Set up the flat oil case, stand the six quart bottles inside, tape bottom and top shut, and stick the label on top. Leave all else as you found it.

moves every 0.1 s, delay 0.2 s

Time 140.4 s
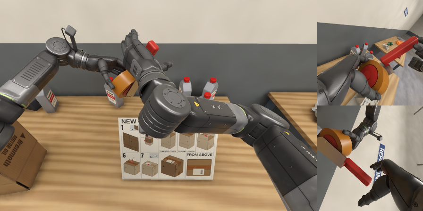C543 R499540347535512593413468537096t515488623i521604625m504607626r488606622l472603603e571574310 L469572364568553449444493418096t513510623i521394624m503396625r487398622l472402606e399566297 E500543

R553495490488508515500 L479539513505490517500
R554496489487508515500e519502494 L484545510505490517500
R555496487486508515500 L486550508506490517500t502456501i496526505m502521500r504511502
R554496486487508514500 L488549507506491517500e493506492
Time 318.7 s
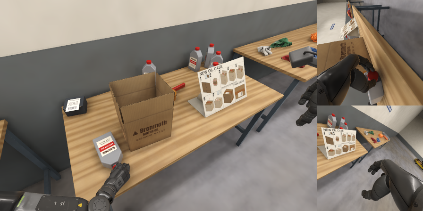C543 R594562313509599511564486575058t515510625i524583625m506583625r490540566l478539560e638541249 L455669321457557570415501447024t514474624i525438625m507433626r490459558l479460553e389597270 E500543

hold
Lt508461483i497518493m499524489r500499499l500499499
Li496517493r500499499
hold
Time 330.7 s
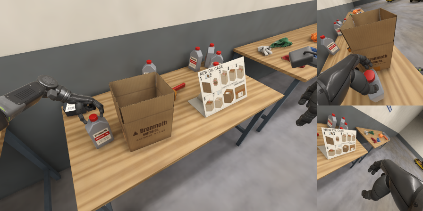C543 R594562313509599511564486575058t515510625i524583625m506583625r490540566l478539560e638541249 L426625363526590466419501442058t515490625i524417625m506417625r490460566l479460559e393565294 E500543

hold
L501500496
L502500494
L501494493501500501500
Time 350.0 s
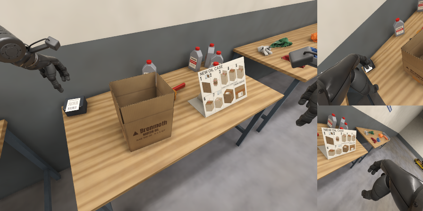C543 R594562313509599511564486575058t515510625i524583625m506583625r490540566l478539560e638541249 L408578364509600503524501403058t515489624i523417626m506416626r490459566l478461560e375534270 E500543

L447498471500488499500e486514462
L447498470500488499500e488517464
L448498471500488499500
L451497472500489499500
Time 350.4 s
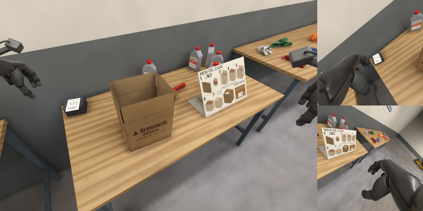C543 R594562313509599511564486575058t515510625i524583625m506583625r490540566l478539560e638541249 L388577354511599505539500408058t515489624i523417626m506416626r490459566l478461560e368539256 E500543

L462498477500491499500
L474498484500494499500
L488499492
L496499498500499500500
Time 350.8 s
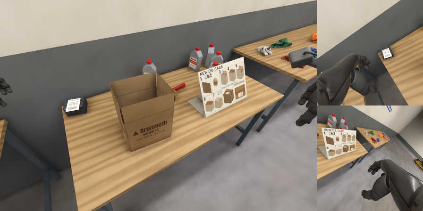C543 R594562313509599511564486575058t515510625i524583625m506583625r490540566l478539560e638541249 L371576344512599507551500414058t515489624i523417626m506416626r490459566l478461560e366546244 E500543

hold
hold
hold
hold
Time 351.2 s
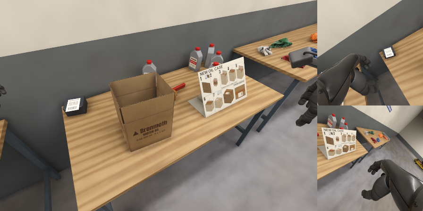C543 R594562313509599511564486575058t515510625i524583625m506583625r490540566l478539560e638541249 L368576342512599507552500415058t515489624i523417626m506416626r490459566l478461560e365547242 E500543

hold
L502500501
R500499499
hold
L502499501
R501500501
hold
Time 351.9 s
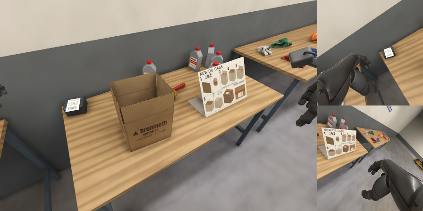C543 R594562313509599511564486575058t515510625i524583625m506583625r490540566l478539560e638541249 L369577343512599507552500415058t515489624i523417626m506416626r490459566l478461560e365547242 E500543

B501499500
R501500500 B503498499
B507495497
B511492496
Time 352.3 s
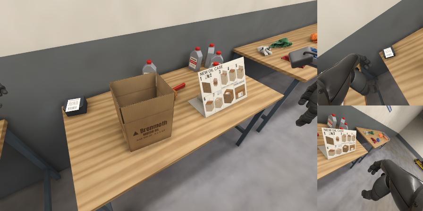C543 R594562313509599511564486575058t515510625i524583625m506583625r490540566l478539560e638541249 L369577343512599507552500415058t515489624i523417626m506416626r490459566l478461560e365547242 E500543

B515488495
B519485494
L502499502 B523483492
B527480490
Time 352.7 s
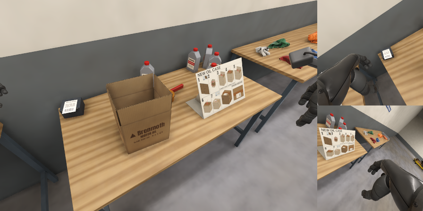C543 R594562313509599512564485575058t515510625i524583625m506583625r490540566l478539560e639541250 L369577343512599507552500415058t515489624i523417626m506416626r490459566l478461560e366547243 E500543

B530477489
B533474488
B536472488
B540470486
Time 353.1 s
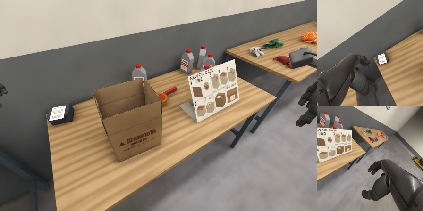C543 R594562313509599511564485575058t515510625i524583625m506583625r490540566l478539560e639541249 L369577343512599507552500415058t515489624i523417626m506416626r490459566l478461560e366547243 E500543

B542468485
B545465484
B548463484
B551461482
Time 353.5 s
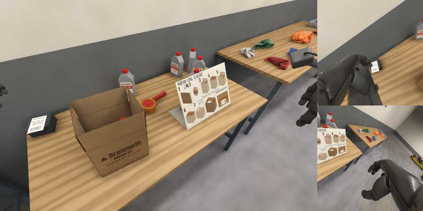C543 R594562313509599511564485575058t515510625i524583625m506583625r490540566l478539560e639541249 L369576343512599507552500415058t515489624i523417626m506416626r490459566l478461560e365547243 E500543

B552459481
B555457481
B557456480
B558455480
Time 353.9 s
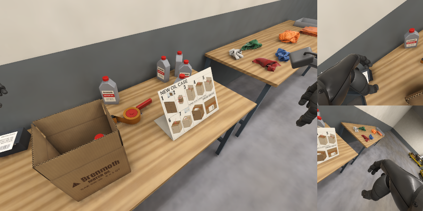C543 R594562313509599511564486575058t515510625i524583625m506583625r490540566l478539560e639541249 L369577343512599507552500415058t515489624i523417626m506416626r490459566l478461560e366547242 E500543

B559454479
B560453479
B561453478
B561453479
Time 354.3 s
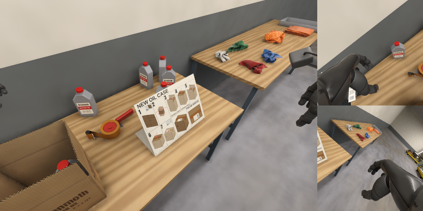C543 R594562313509599511564486575058t515510625i524583625m506583625r490540566l478539560e639541249 L369577343512599507552500415058t515489624i523417626m506416626r490459566l478461560e365547242 E500543

B561452478
B561451478
B561453479
B561453479
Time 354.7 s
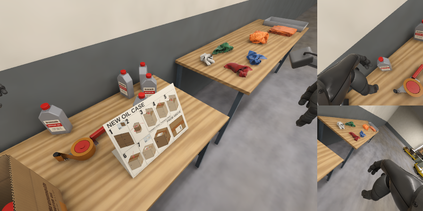C543 R594562313509599511564486575058t515510625i524583625m506583625r490540566l478539560e639541249 L369577343512599507552500415058t515489624i523417626m506416626r490459566l478461560e366547242 E500543

B560454479
B559454479
B558455480
B556456480
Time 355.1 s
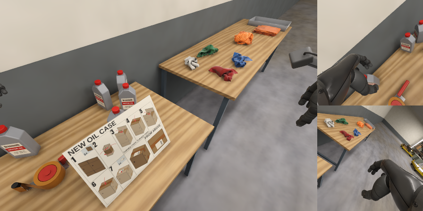C543 R594562313509599511564486575058t515510625i524583625m506583625r490540566l478539560e638541249 L369577343512599507552500415058t515489624i523417626m506416626r490459566l478461560e365547242 E500543

B555457480
B552459481
B550461483
B548463483
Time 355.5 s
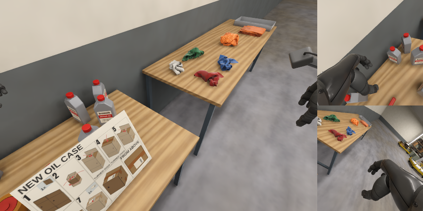C543 R594562313509599511564486575058t515510625i524583625m506583625r490540566l478539560e638541249 L369577343512599507552500415058t515489624i523417626m506416626r490459566l478461560e365547242 E500543

B545465484
B543467485
B540469486
B537472487
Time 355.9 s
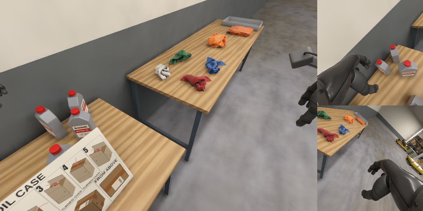C543 R594563313509599511564486575058t515510625i524583625m506583625r490540566l478539560e638541248 L369577343512599507552500415058t515489624i523417626m506416626r490459566l478461560e365547242 E500543

B533475488
B530478490
B526480491
B522483492
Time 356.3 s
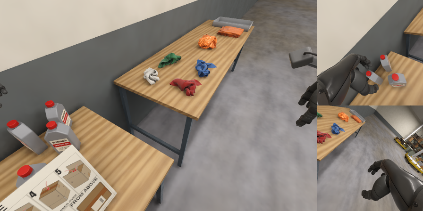C543 R594563313509599511564486575058t515510625i524583625m506583625r490540566l478539560e638541248 L369576343512599507552500415058t515489624i523417626m506416626r490459566l478461560e365547242 E500543

B519485493
B515488495
B511492497
B507495498
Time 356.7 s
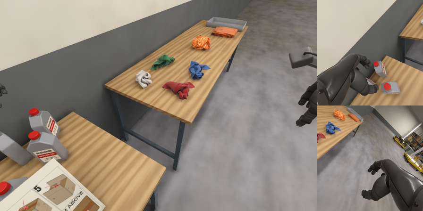C543 R594562313509599511564486575058t515510625i524583625m506583625r490540566l478539560e638541249 L369577343512599507552500415058t515489624i523417626m506416626r490459566l478461560e365547242 E500543

hold
hold
hold
hold
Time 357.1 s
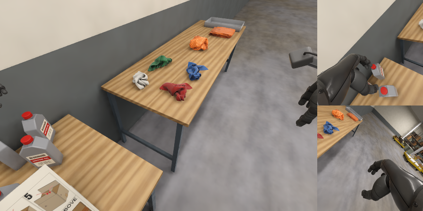C543 R594563313509599511564486575058t515510625i524583625m506583625r490540566l478539560e638541248 L369577343512599507552500415058t515489624i523417626m506416626r490459566l478461560e365547242 E500543

hold
hold
L498503504
L494509508
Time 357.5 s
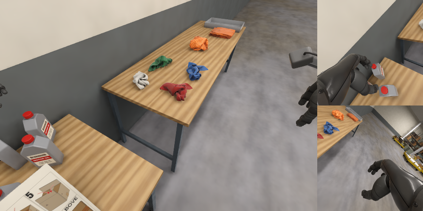C543 R594562313509599511564486575058t515510625i524583625m506583625r490540566l478539560e638541249 L369577343512599507552500415058t515489624i523417626m506416626r490459566l478461560e365547242 E500543

L488518514
L483525519500501500500
L479530524
L478532526
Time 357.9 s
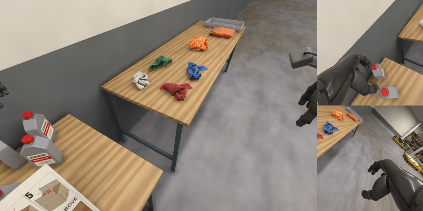C543 R594562313509599511564486575058t515510625i524583625m506583625r490540566l478539560e638541249 L367580345512599507552500415058t515489624i523417626m506416626r490459566l478461560e365547244 E500543

L478533526
L477532526
L477532526501501501500
L478533526
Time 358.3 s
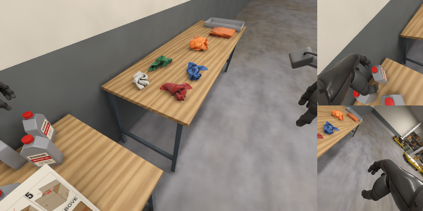C543 R594562313509599511564486575058t515510625i524583625m506583625r490540566l478539560e638541249 L358592355512599506551499414058t515489624i523417626m506416626r490459566l478461560e367545251 E500543

L479533524
L480532523e514506533
L484531518
L489527512
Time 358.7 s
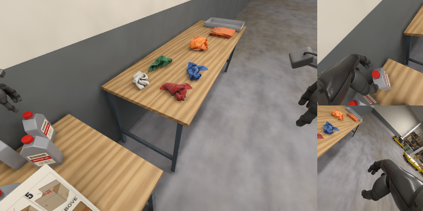C543 R594562313509599511564486575058t515510625i524583625m506583625r490540566l478539560e638541249 L350605364512599507550500414058t515489624i523417626m506416626r490459566l478461560e370546263 E500543

L495521505500500500500
L498514502
hold
hold
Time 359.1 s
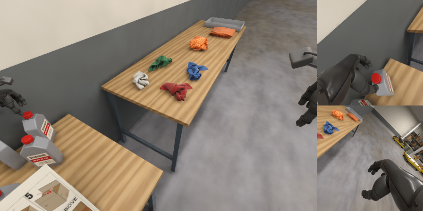C543 R594562313509599511564486575058t515510625i524583625m506583625r490540566l478539560e638541248 L345616369512599507550500414058t515489624i523417626m506416626r490459566l478461560e374550272 E500543

L501499499
hold
hold
hold
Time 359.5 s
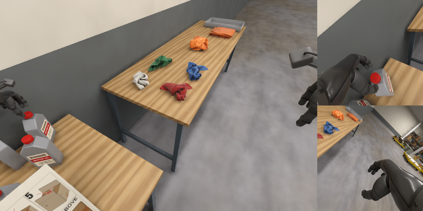C543 R594562313509599511564486575058t515510625i524583625m506583625r490540566l478539560e638541249 L345618370512599507550500413058t515489624i523417626m506416626r490459566l478461560e375551273 E500543

hold
L500498499
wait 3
L501506499t500496500i500502500m500503500
L501513499t500490500i500508500m500509500
L501520499t500487500i500512500m500512500
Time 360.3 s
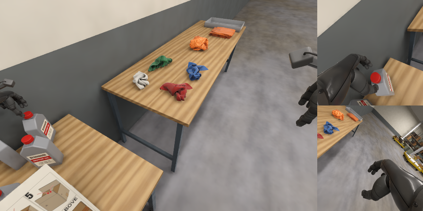C543 R594562313509599511564486575058t515510625i524583625m506583625r490540566l478539560e638541249 L345618369512599507550500413058t515489624i523417626m506416626r490459566l478461560e375551273 E500543

L501520499501501500500t500489500i500512500m500512500
L501516499t500490500i500513500m500513500
L501508500t501500500i500507500m500506500
L501503500t502485496i499506498m500506497r500500499l501500498
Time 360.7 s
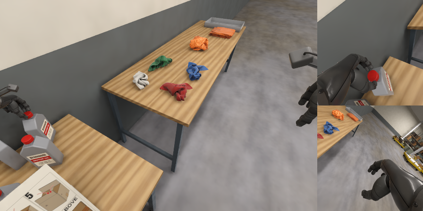C543 R594562313509599511564486575058t515510625i524583625m506583625r490540566l478539560e638541249 L345624369512599507550500413035t515478624i523428626m506428626r490459566l478461560e375554274 E500543

Lt504467488i498513495m499512493r500500497
Lt505456480i497519493m499518491l501500497
Lt505458481i497519493r500500497
Lt506457480i497523492m500521491r500500497l500500497
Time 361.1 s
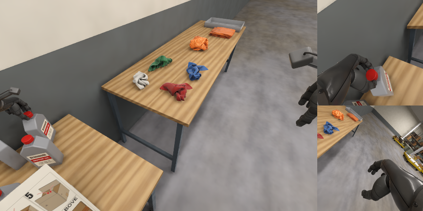C543 R594562313509599511564486575058t515510625i524583625m506583625r490540566l478539560e638541249 L345626369512599508549501413029t515476624i524432625m506432625r490459565l479461558e375555274 E500543

Lr500500497
Lr500500497l500500498
Lr500499497l500499498
hold
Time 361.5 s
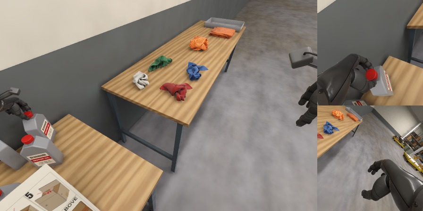C543 R594562313509599511564486575058t515510625i524583625m506583625r490540566l478539560e638541249 L345626369512599508549501413028t515475624i524432625m507432625r490460561l479461555e375555274 E500543

Lm498521491r500499498l500499498
hold
hold
Lr500499499l500499499
L501499500
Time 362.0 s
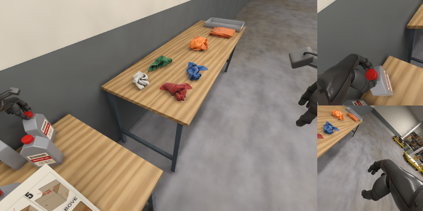C543 R594562313509599511564486575058t515510625i524583625m506583625r490540566l478539560e638541249 L345626369512599507549500413028t515475624i524432625m506432625r490459557l478459552e375555274 E500543

L501495500
L500490500r499499499
L500484500
L501478500
L502481500
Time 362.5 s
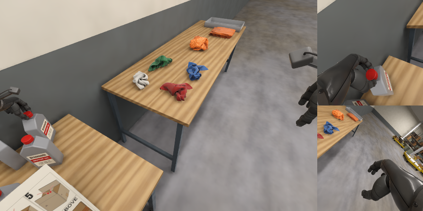C543 R594562313509599511564486575058t515510625i524583625m506583625r490540566l478539560e639541248 L345625369512599507549500413028t515475624i524432625m506432625r490457556l478458551e376555273 E500543

L502487499
L501491499
hold
hold
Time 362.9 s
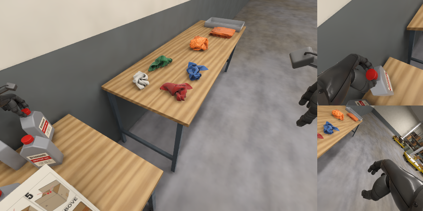C543 R594562313509599511564486575058t515510625i524583625m506583625r490540566l478539560e639541248 L345621369512599507549500413028t515475624i524432625m506432625r490457556l478458551e375553272 E500543

L501491498
L501485497500499500500
L499473494500497500500e495487492
L497464491500495500500e495483489
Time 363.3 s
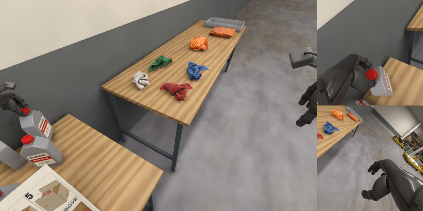C543 R594562313509599511564486575058t515510625i524583625m506583625r490540566l478539560e639541248 L345620369512599507549500413028t515475624i524432625m506432625r490457556l478458551e375552272 E500543

L493451487500493500500e493479483
L491444484500492500500
L489436481500490500500
L489435480500489500500
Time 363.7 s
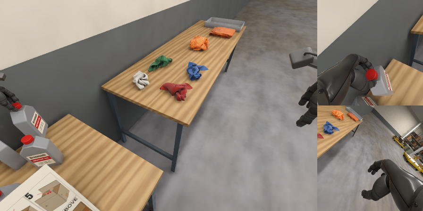C543 R594562312509599511564486575058t515510625i524583625m506583625r490540566l478539560e639541248 L343607366512599508556500417028t515475624i524432625m506432625r490457556l478458551e373547268 E500543

L489434479500489500500
L489435479500489500500
L489434479500488500500
L489434479500488500500e501482495
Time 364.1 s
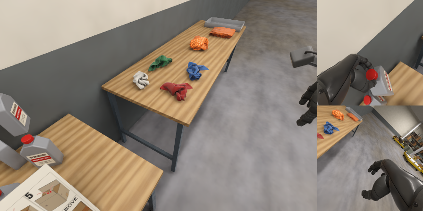C543 R594562313509599511564486575058t515510625i524583625m506583625r490540566l478539560e639541249 L338584359511599510567500426028t515474624i524432625m506432625r490457556l478458551e370541260 E500543

L489433478500489500500i497525491e503479497
L489433478500489500500
L488435477499489500500
L488436476499488500500
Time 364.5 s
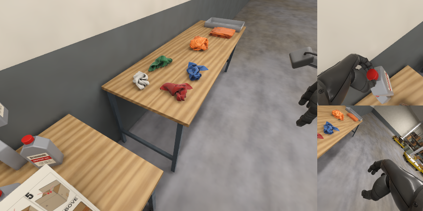C543 R594562313509599511564486575058t515510625i524583625m506583625r490540566l478539560e639541248 L333561351509599512577500437027t514474624i525432626m506433625r490457556l478458551e370536257 E500543

L487442474499489501500
L486450470500489501500
L483462465500489501500
L480472459500489500500
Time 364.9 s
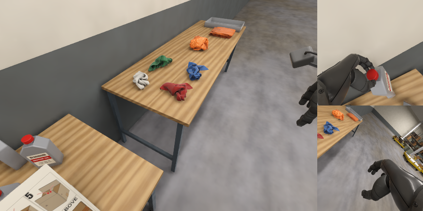C543 R594562313509599511564486575058t515510625i524583625m506583625r490540566l478539560e639541248 L327539342507599512586500450027t513474624i526433625m506433625r490457556l478458551e372528258 E500543

L477483453499490500500e495501480
L476490450499490500500t509458480e492507477
L475495448499490500500e492512476
L476496448500489500500e493515478
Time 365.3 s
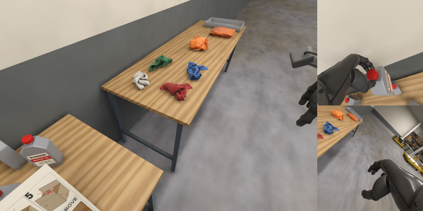C543 R594562313509599511564486575058t515510625i524583625m506583625r490540566l478539560e639541249 L318531326505599513593500462027t513474624i526433625m506433625r490457556l478458551e372526254 E500543

L478499448500490500500
L480500450500490501500i494525490
L483502456499491500500
L487503464499493500500
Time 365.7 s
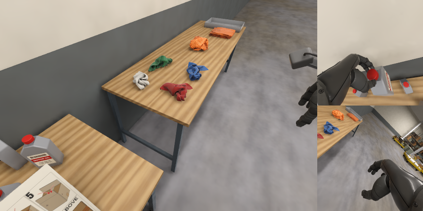C543 R594562313509599511564486575058t515510625i524583625m506583625r490540566l478539560e639541249 L308532306504599514597500475027t514474624i526432626m506433625r490457556l478458551e368532245 E500543

L492503475499495500500
L496502484
L499499494500498501500
L501497498
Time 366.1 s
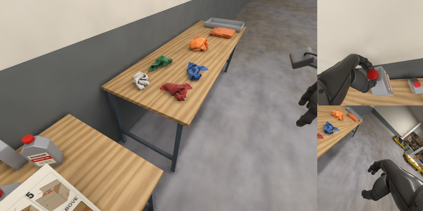C543 R594562313509599511564486575058t515510625i524583625m506583625r490540566l478539560e639542249 L303535294503599514599500484027t515475624i524432626m505433625r490457556l478458551e367538241 E500543

hold
hold
hold
hold
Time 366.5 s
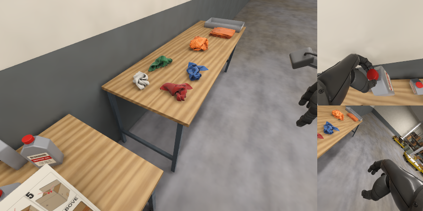C543 R594562313509599511564486575058t515510625i524583625m506583625r490540566l478539560e639542249 L302535292502599514599500486027t515475624i524432626m505433625r490457556l478458551e366540240 E500543

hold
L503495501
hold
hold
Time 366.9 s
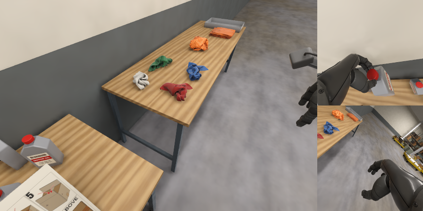C543 R594562313509599511564486575058t515510625i524583625m506583625r490540566l478539560e639542249 L302535292502599514599500486027t515475624i524432626m505433625r490457556l478458551e366539240 E500543

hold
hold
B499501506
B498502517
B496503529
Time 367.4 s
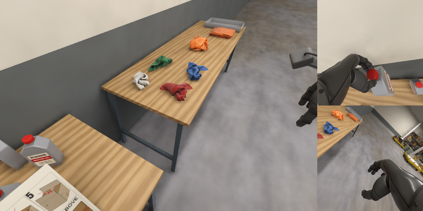C543 R594562313509599511564486575058t515510625i524583625m506583625r490540566l478539560e639542249 L302535292502599514599500486027t515475624i524432626m505433625r490457556l478458551e366539240 E500543

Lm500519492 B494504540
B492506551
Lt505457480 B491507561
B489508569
